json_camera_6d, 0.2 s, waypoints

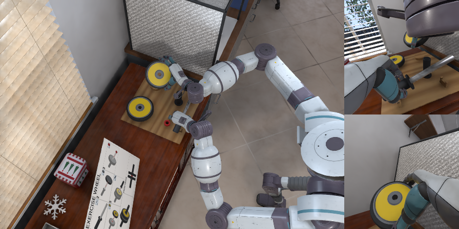R -46 -228 1678, -60 -5 80, -13 -98 -16, 119, tips 22 -26 145, 31 140 148, 6 136 150. L 49 28 1673, 2 10 99, 91 42 -6, 27, tips 21 -35 153, 30 -82 155, 6 -82 154. Base. Camera 1599, 2 -46 -89
{"right": {"position": [-0.046, -0.228, 1.678], "rotation": [-0.791, 0.202, -0.577, -0.132, -0.978, -0.161], "gripper": 0.119, "thumb": [0.022, -0.026, 0.145], "index": [0.031, 0.140, 0.148], "middle": [0.006, 0.136, 0.150]}, "left": {"position": [0.049, 0.028, 1.673], "rotation": [0.419, -0.904, 0.080, 0.908, 0.415, -0.061], "gripper": 0.027, "thumb": [0.021, -0.035, 0.153], "index": [0.030, -0.082, 0.155], "middle": [0.006, -0.082, 0.154]}, "base": [0.000, 0.000, 0.000]}

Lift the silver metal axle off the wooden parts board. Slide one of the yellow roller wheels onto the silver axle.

{"right": {"position": [-0.034, -0.235, 1.635], "rotation": [-0.752, 0.308, -0.583, -0.137, -0.938, -0.319], "gripper": 0.119, "thumb": [0.022, 0.010, 0.153], "index": [0.029, 0.110, 0.156], "middle": [0.005, 0.126, 0.152]}, "left": {"position": [0.045, 0.029, 1.662], "rotation": [0.400, -0.916, -0.022, 0.909, 0.399, -0.120], "gripper": 0.012, "thumb": [0.026, -0.072, 0.138], "index": [0.029, -0.055, 0.145], "middle": [0.006, -0.070, 0.149]}, "base": [0.000, 0.000, 0.000]}
